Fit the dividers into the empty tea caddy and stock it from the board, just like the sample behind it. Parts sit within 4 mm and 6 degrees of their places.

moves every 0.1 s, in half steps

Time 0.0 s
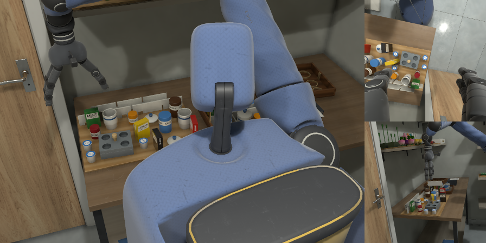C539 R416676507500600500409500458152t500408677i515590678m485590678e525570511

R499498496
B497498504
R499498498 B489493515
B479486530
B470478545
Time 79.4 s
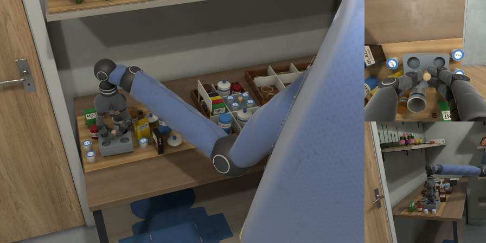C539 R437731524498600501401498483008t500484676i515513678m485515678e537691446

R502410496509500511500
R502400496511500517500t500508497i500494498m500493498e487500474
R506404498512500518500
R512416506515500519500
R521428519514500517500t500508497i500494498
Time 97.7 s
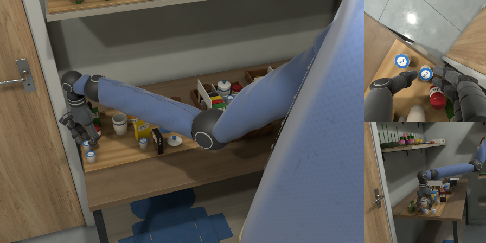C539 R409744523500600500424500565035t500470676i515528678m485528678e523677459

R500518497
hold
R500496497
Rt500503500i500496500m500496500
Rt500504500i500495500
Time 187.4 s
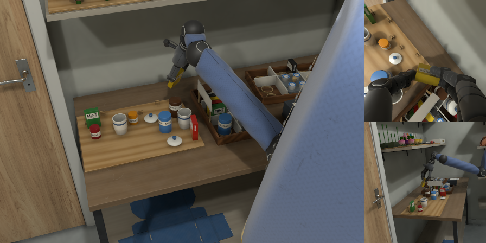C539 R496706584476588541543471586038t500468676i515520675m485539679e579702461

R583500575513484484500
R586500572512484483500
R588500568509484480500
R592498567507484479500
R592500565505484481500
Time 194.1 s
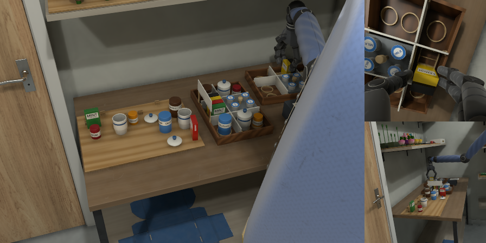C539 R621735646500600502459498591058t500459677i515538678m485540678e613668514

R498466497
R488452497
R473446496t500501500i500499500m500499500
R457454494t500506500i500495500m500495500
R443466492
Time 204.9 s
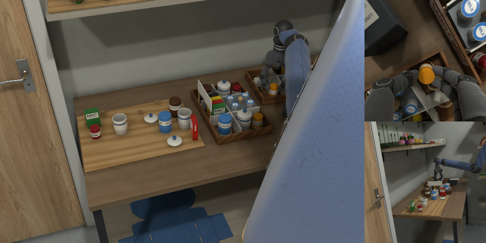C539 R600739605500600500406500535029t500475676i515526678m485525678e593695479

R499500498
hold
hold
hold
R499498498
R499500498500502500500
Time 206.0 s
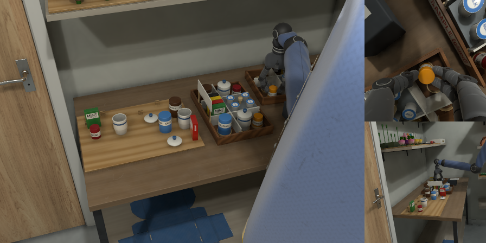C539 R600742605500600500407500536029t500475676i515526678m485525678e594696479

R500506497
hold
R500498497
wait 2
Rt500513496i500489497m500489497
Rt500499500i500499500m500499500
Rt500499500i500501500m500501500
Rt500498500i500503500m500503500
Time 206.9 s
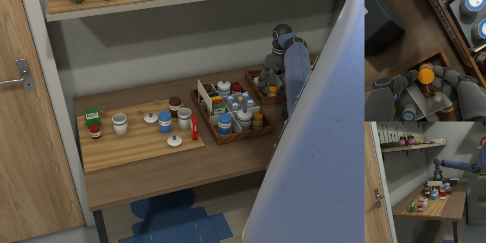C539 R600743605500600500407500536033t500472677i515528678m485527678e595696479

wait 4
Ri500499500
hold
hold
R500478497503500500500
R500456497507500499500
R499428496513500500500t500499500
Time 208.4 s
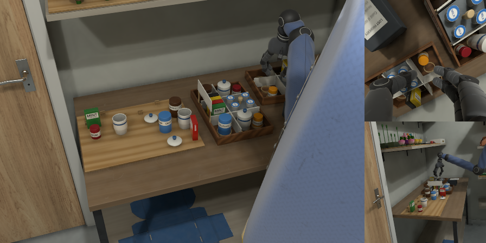C539 R599718604499597524407490535038t500469677i515529678m485529678e589700470

R447450465518506503500
R427452456512512508500e468512459
R411462449506520513500e459508461
R405470445502528516500e465508462
R402480445498532517500e476510463
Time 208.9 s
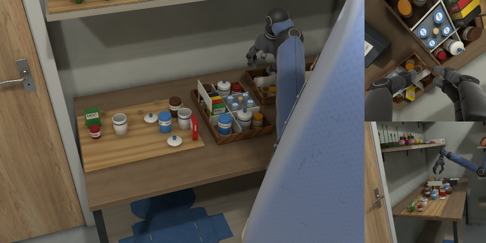C539 R579707594496594534414479546039t500468677i515530678m485530678e582703457

R402488445497532518500
R402494448494532518500
R402496448492532519500
R401496449491532517500
R398498448491532517500
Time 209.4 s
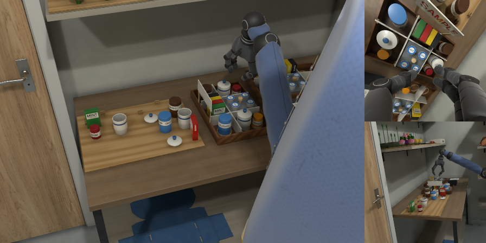C539 R553706580491595531435471571039t500468677i515530678m485530678e579706448

R397498451490532516500
R399498453488532514500
R397496454488534514500
R397496457488534514500
R395496458491532515500e476494501
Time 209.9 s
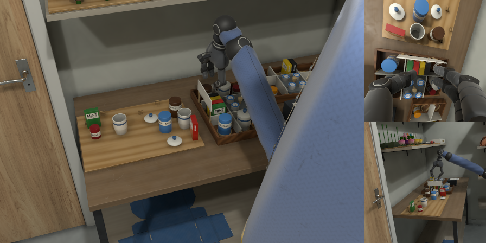C539 R529706569489596526461471588039t500468677i515530678m485530678e578706447

R394496459491532515500e474494503
R394496459491532515500e475492504
R395496461493534513500e476492509
R395498464493534513500e475492510
R393496465494532515500e472492512
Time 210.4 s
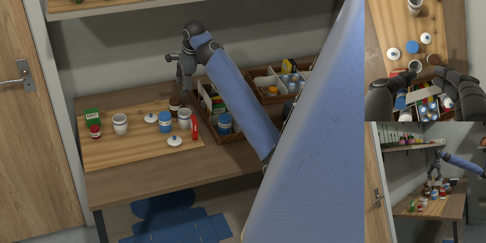C539 R498706558485596523496476597039t500468677i515530678m485530678e574705449

R393496468494532518500e469488512
R391496469494532518500e466488512
R392496471494532518500e463486511
R391496472495532517500e459486512
R390496475495532517500e455484510
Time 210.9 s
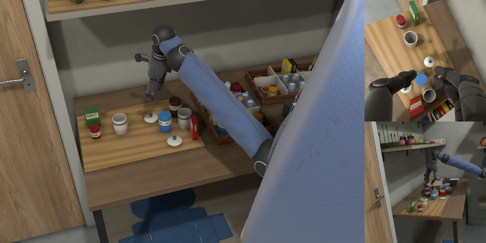C539 R470706551479595523528483595039t500468677i515530678m485530678e566701453

R390496475494530518500e451482509
R390494478492530519500
R390496478492532519500
R389496479492532516500
R390496480490530513500
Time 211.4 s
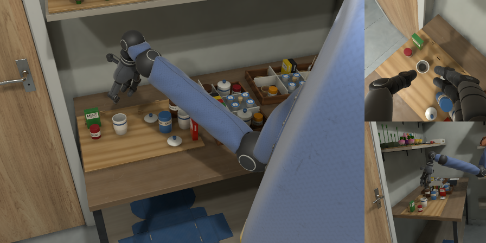C539 R440707545472593523555496583039t500468677i515530678m485530678e554696457

R394504482489524509500
R399518483487520503500
R414534484487512493500
R430546489485506484500
R454558493484502480500
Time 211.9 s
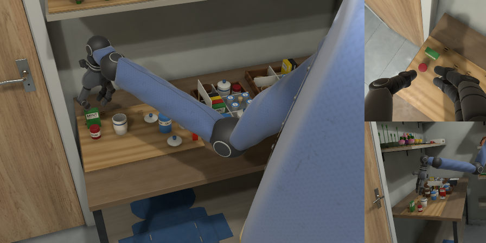C539 R417714541479597515568503573039t500468677i515530678m485530678e534684461

R471564495484500480500
R489570499485498478500
R496566498487498480500
R499556498489500483500
R500540497491500489500
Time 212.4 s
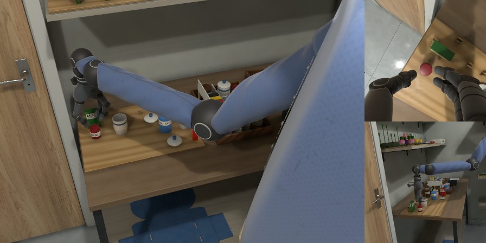C539 R413732541498600502568500573039t500468677i515530678m485530678e522673466

R500520497496500495500
hold
hold
hold
R502502499
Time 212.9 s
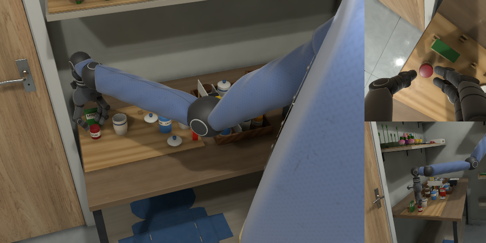C539 R413735541500600500568500573039t500468677i515530678m485530678e520672466

R502510499
R502520499
R502524499
R500524497
R500516497
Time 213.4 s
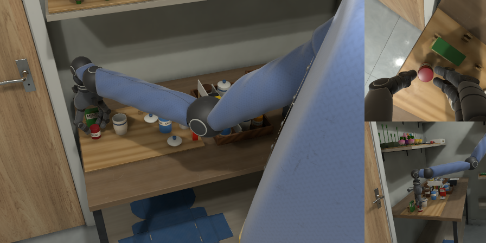C539 R413741541500600500568500573039t500468677i515530678m485530678e519671466

R500508497
hold
hold
Rt500504500i500496500m500496500
Rt500505500i500495500m500495500
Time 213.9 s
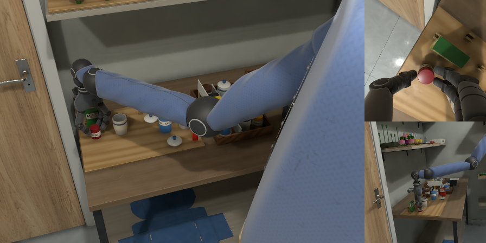C539 R413742541500600500568500573038t500469677i515529678m485530678e519671466

Rt500505500m500495500
Rt500500499i500499500m500495500
Rt500509497i500493498m500493498
Rt500519493i500486495m500487495
Rt500523491i500483494m500485494
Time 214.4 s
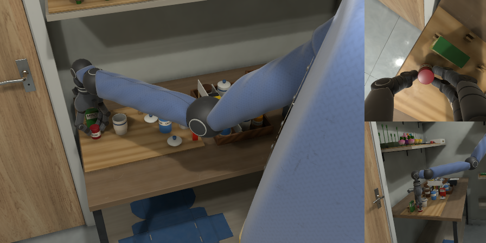C539 R413743541500600500568500573030t500473676i515526677m485525678e519671466

Rt500518494i500487496m500488496
Rt500518494i500487496
Rm500487496
hold
R503492498
R502476496501500502500
R500458497504500505500
R500434497510500513500
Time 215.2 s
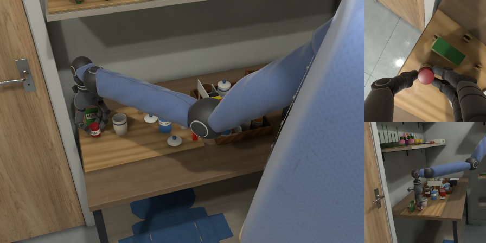C539 R413739541498600501568500573029t500473676i515526677m485525678e521673465

R503418498513500520500t500519493i500485496
R505414493517500525500t500522492i500483495m500484495
R503416495518500526500t500524491i500481494m500482494
R503414495518500526500t500525490
R509410498518500526500i500480493
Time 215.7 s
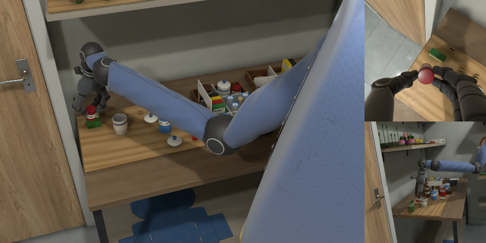C539 R413717541477596516568504574029t500474676i515526678m485525678e532684459

R521418501519500523500m500481493
R538430506516500520500
R558442515515500516500
R576452521510502510500
R592470526508502504500
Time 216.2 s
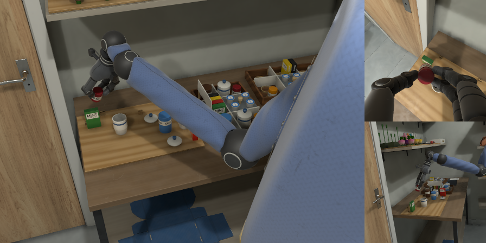C539 R424700544462588528567506574029t500474676i515526678m485525678e545693454

R602484529506502498500
R609496531505504496500
R610498532503504495500
R610500532502504493500
R610500532502504493500e557516504
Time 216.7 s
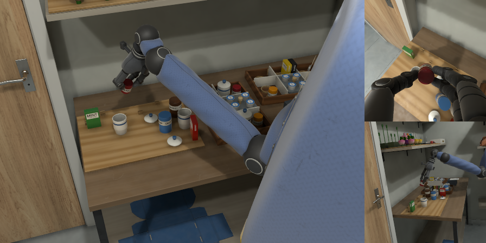C539 R452698553464587533569501572029t500474676i515526678m485525677e562699455

R610502532501504492500e554516500
R612500531503504490500e552514505
R610498532503504490500e552510507
R609500531501504492500e549508504
R609498531501504492500
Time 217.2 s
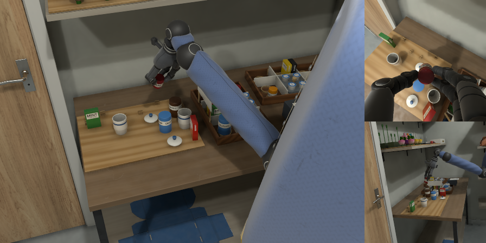C539 R478699561471589535571496570029t500474676i515526678m485525677e576703454

R609498531501504492500
R609498531501504492500
R609498531501504492500
R609498531501504492500
R610498532504504492500
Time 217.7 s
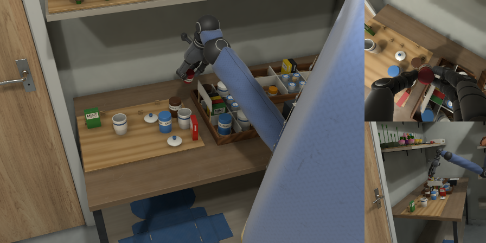C539 R510699571478590537573490568029t500474676i515526678m485525677e587705454

R609500531504504492500
R609500531501504492500
R609498531501504492500
R609496531501504492500
R609498531501506492500
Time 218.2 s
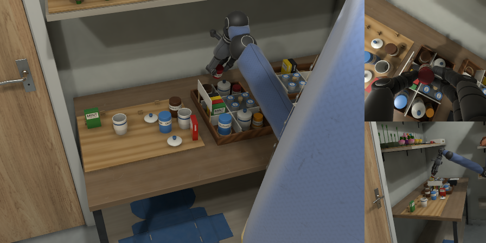C539 R536700579484591538574485566029t500474676i515526678m485525677e595706453

R609498531501506492500
R609498531503504490500
R609498531503504490500e523498510
R607498532501504492500e520498512
R607498532502504493500
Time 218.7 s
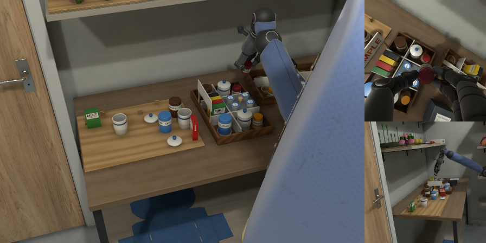C539 R567701589492592539575479563029t500474676i515526678m485525677e601706454

R609496531502504493500
R609496531503504490500
R609496531503504490500
R609498531504504492500
R609498531502504493500
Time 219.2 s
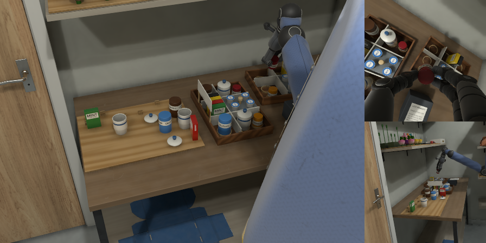C539 R596701598499591541576474560029t500474676i515526678m485525677e607705458

R609498531502504493500
R609496531502504493500
R608498529501504492500
R609498531499504493500
R609498531499504493500
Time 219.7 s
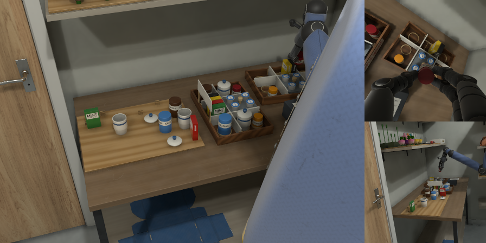C539 R625702607505591541576470558029t500474676i515526678m485525677e613702465

R605504529499504493500
R599514528498502494500
R586530524488502497500
R570542521477502500500
R548556515474502503500
